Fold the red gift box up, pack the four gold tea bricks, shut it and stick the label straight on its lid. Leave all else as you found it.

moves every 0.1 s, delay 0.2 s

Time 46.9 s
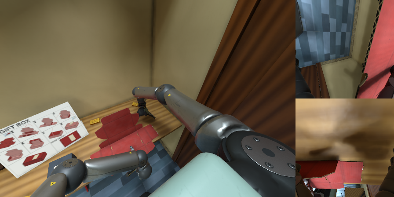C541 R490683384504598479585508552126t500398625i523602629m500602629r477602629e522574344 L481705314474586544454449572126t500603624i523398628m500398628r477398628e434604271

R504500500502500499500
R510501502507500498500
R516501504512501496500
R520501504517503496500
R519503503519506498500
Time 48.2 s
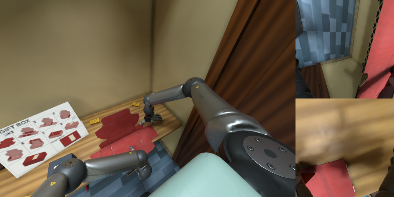C541 R508685379507597523593486533126t500397625i523602629m500602629r477602629e559568348 L481705314474586544454449572126t500604624i523398628m500398628r477398628e434604271

R492497470
R482497475
R475497481
R472499488t500499499
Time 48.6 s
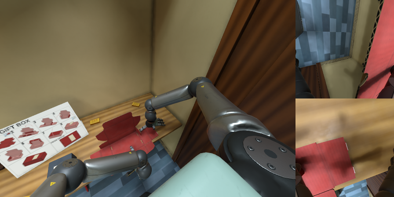C541 R507684368507597523593486533126t500398625i523602629m500602629r477602629e561568348 L481705314474586544454449572126t500604624i523398628m500398628r477398628e433604271

R470501495
R472502501t500499498
R477503507e477502500
R485502508e484500500
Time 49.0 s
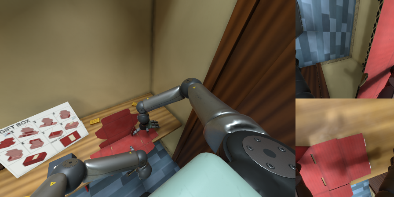C541 R495683364507597523593486533126t500398625i523602629m500602629r477602629e551569349 L481705314474586544454449572126t500604624i523398628m500398628r477398628e433604271

Rt500498498e493500500
hold
R500500500t500496497
R504499497
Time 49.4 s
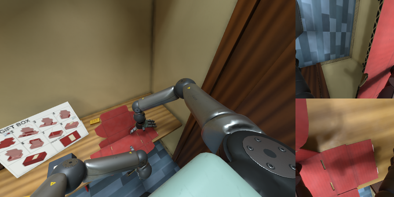C541 R490684366507597522593486533126t500399626i523602629m500602629r477602629e545570349 L481705314474586544454449573126t500604624i523398628m500398628r477398628e434604271

R512498493
R522497492
R529496493
R530497498
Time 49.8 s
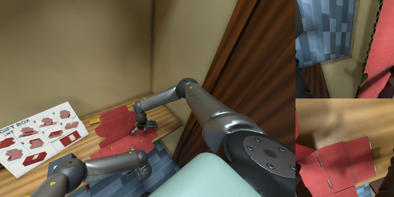C541 R495683364507597523593486533126t500398625i523602629m500602629r477602629e550569349 L481705314474586544454449573126t500604624i523398628m500398628r477398628e434604271

R526499505t500499499
R522500511
R518500514t500500499
R513500512
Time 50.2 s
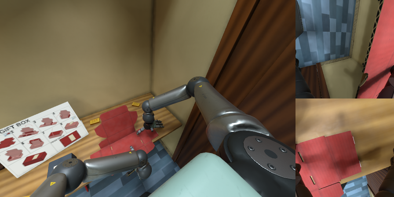C541 R507682366507597523593486533126t500397625i523602629m500602629r477602629e561567348 L481705314474586544454449572126t500604624i523398628m500398628r477398628e433604271

hold
hold
Rt500499499
hold
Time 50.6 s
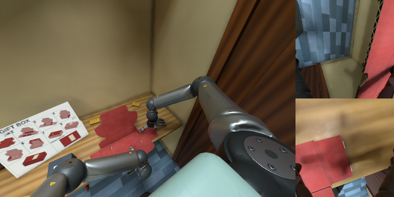C541 R510683369507597522593486533126t500399625i523602629m500602629r477602629e563567348 L481705314474586544454449572126t500604624i523398628m500398628r477398628e433604271

R500500500
hold
R500500501
hold
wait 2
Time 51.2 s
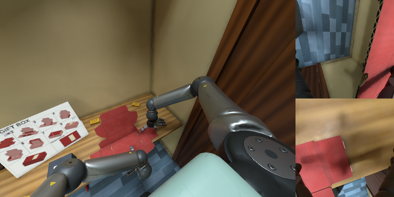C541 R510683369507597523593486533126t500399625i523602629m500602629r477602629e563567348 L481705314474586544454449572126t500604624i523398628m500398628r477398628e433604271

R500491500501496502500
R500482500503491503500
R499475499504487504500
R496475497504486504500 Lt500474516
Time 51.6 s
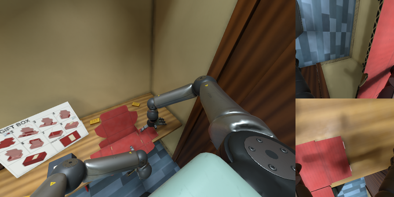C541 R510679369503597525591487539126t500399625i523602629m500602629r477602629e568564347 L481705314474586544454449572126t500604624i523398628m500398628r477398628e433604271

R489481494503490504500e511489498
R480490489503494505500e499496500
R472498483502497505500e488502503
R468503480502499504500
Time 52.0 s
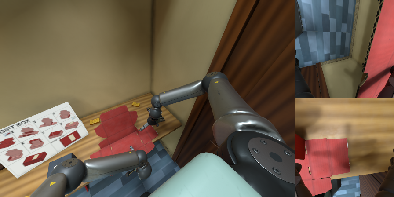C541 R507671368494595529585490551126t500399625i523602629m500602629r477602629e573560346 L481705314474586544454449572126t500604624i523398628m500398628r477398628e433604271

R469511481502500503500
R472519485501500503500
R478526490
R484530494
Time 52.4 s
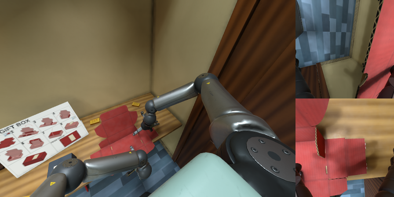C541 R493675359487594532585494552126t500399625i523602629m500602629r477602629e563565349 L481705314474586544454449573126t500604624i523398628m500398628r477398628e433604271

R488529496
R491523498
R495517499
R498513501 L498510495
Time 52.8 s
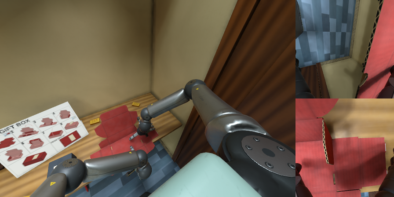C541 R487687357487594532585494552126t500399625i523602629m500602629r477602629e555572348 L481705314474586544454449572126t500604624i523398628m500398628r477398628e433604271

R499511501 L497502498
R500511500 L495492501
R500510500501500499500t500499500 L495484501
Rr500499501 L497480497t500482511
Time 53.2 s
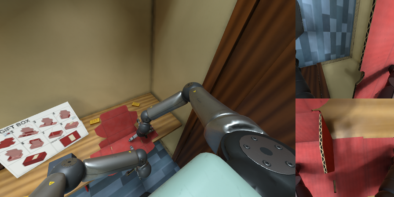C541 R486691358485594531585496553126t500398625i523602629m500602629r477603628e554574348 L480703315475587543454450573126t500599627i523398628m500398628r477398628e432604271

R501509499 L498484487495503498500t500490506
R501509498r500498502 L497491475495506498500t500498501
R501509490 L496494460495509498500t500516491
R501509481r500497503 L494493448495511498500t500519488
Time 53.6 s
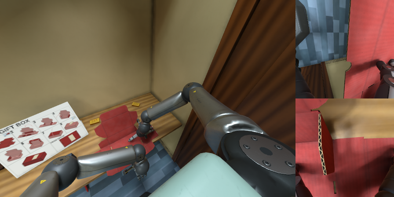C541 R486691358485594531585496553126t500397624i523602629m500602629r477604627e554575347 L480696311478590538455456578126t500582638i523398628m500398628r477398628e428601272

R501509472r500496503 L494493443495513498500t500517488
R502509467r500495504 L494493442495513497500t500510492e476499489
R502509466r500494505 L495492443495513497500e478498490
R503509467t500501501 L495492445495513498500e480499490
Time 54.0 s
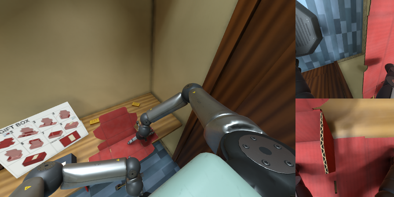C541 R486691349485594532585496552126t500397624i523602629m500602629r477605627e554576347 L478693285489593534471464589126t500600627i523398628m500398628r477398628e415601266

R503509469r500494504 L494494447495513498500e482500489
R503509473500500498500r500494505 L494496453496511498500
R503509484r500493505 L495503461496509498500
R502509495t500502502 L497512470497507499500
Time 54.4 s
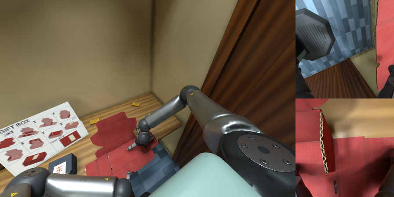C541 R486691340485594532586496552126t500397624i523602629m500602629r477604627e552578347 L476691265498596529485471594126t500602625i523398628m500398628r477398628e409601263

R503509498501499499500r500493505 L499524482498505499500e491499494
Rr500493505 L500532493e493500494
Rr500493505 L500531500e494504491
Rt500503502r500493505 L500525500e496506491
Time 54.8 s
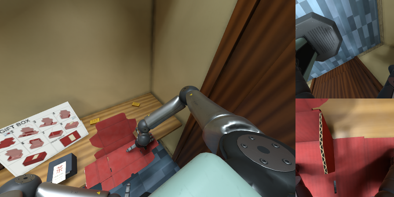C541 R486691339486594532586496551126t500396624i523602629m500602629r477603628e551579347 L475700254501597526494474596126t500602625i523398628m500398628r477398628e403603258

Rr500492505 L500514500e497503495
hold
hold
Rt500503503
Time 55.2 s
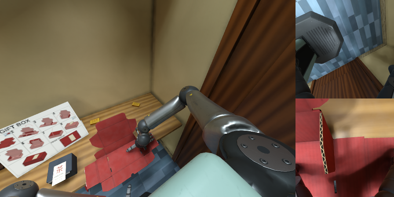C541 R486691339486594531586496552126t500397624i523602629m500602629r477603628e551579347 L475707254501597526494474596126t500602625i523398628m500398628r477398628e403605255

L501500500
Rt500504503
Rr500492505 L496499505t500496504i500504503m500504503r500504503e493498497
L488498515500501500500t500493506i500508505m500508505r500508505e483495490
L485495522t500490509i500511507m500511507r500511507e478495485
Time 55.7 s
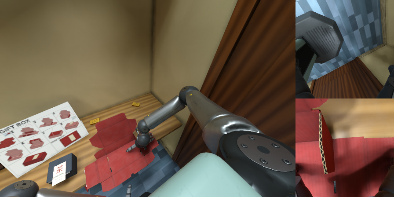C541 R486691339486594532586496551126t500396624i523602629m500602629r477603628e551579347 L475707254502597526494474596126t500602625i523398629m500398629r477398629e402605254

Rt500505503 L486490523t500488510i500512508m500512508r500512508e481494487
L491483517t500488510i500512508m500512508r500512508
L496475511t500487509i500510507m500510507r500510507
L497471508t500488507i500510506m500510506r500510506
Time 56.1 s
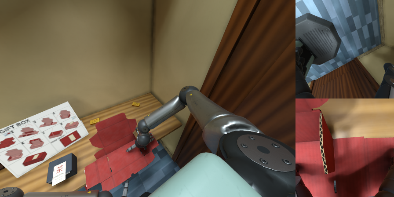C541 R486691339486594531586496552126t500397624i523602629m500602629r477603628e551579347 L470705262502597526494475597126t500594633i523408635m500408635r477408635e395603250

Rt500504504 L497469509t500489506i500510506m500510506r500510506
L495469512t500491503i500511505m500511505r500511505
Rt500505504r500491506 L493469516t500493500i500512503m500512503r500512503e497482513
L490473521t500496499i500511502m500511502r500511502e496475516
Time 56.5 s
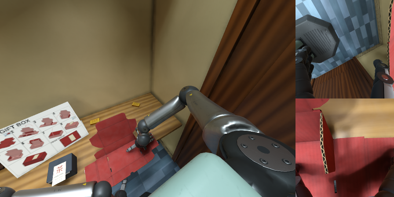C541 R486691339486594531586496551126t500397624i523602629m500602629r477603628e551579347 L468692267502597525495475597126t500574645i523422644m500422644r477422644e393599251

L487478527t500502498i500510501m500510501r500510501e493474511
L486485530t500504498i500509500m500509500r500509500e491479504
L486493530t500501498i500510500m500510500r500510500e491485500
Rt500506504 L487499528t500497498i500511500m500511500r500511500e492490498
